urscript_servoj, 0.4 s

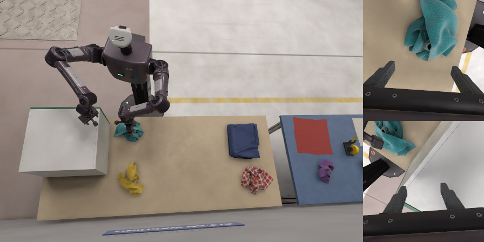R joints 138 20 -128 96 -74 43 98, 486 -136 1252, -5 -7 -100, 84 -54 -1, 65. L joints 109 15 -130 108 -57 8 99, 412 88 1009, -2 8 -100, -98 -20 0, 110. Torso joints 880. Base. Camera 883 393 2686, -34 3 -94, -20 97 10
servoj([2.4058, 0.3468, -2.2312, 1.6805, -1.2850, 0.7498, 1.7074]) # right
rq_move(105) # right
servoj([1.8978, 0.2700, -2.2628, 1.8786, -0.9921, 0.1451, 1.7325]) # left
rq_move(1) # left
set_torso([0.880])
set_base([0.000, 0.000, 0.0000])

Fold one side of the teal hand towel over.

servoj([2.4072, 0.3463, -2.2312, 1.6793, -1.2861, 0.7518, 1.7059]) # right
servoj([1.8391, 0.3399, -2.2663, 1.8958, -0.9690, 0.0847, 1.3965]) # left
rq_move(38) # left
set_base([0.000, 0.000, -0.0003])
